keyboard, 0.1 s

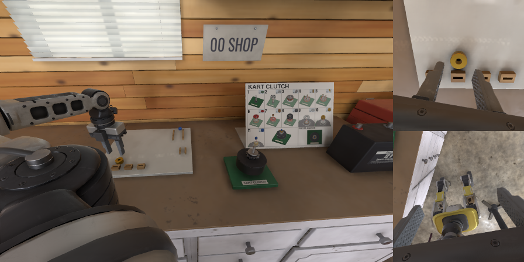R 285 16 15, 0 100 0, 64 0 -77, 110. L -314 376 440, 0 100 -1, 99 0 -15, 43. Base. Head 50 33. Camera 449, 0 54 84, 100 0 0

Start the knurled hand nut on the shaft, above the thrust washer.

L> f7
